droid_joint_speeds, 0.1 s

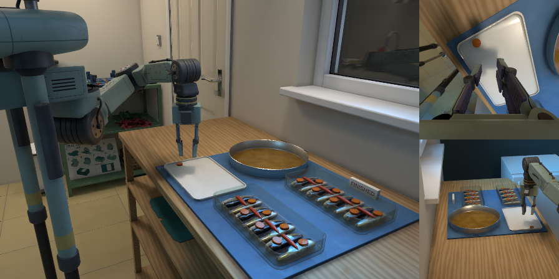R joints -41 101 67 135 -114 -98 33, 496 -150 85, 0 0 -100, 76 -65 0, 30. Torso joints 618. Base. Camera -75 -880 451, 63 70 -34, 74 -67 0

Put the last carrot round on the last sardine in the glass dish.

[-0.47, -0.20, -0.03, 0.20, 0.07, -0.08, 0.05, 0.75, 0.001, 0.000, 0.000, 0.00]
